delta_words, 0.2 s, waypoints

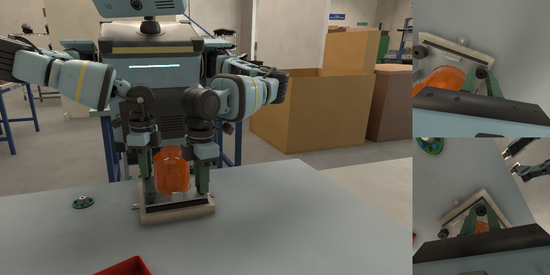R -173 330 710, 0 100 0, 14 0 99, 23. L -16 331 621, 0 100 0, 39 0 -92, 24. Base. Camera 404, 0 31 95, 100 1 0

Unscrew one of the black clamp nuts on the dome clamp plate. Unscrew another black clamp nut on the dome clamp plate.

R right 0 tipaway 0 open 15 L up 1 tipaway 0 open 10 B500500500
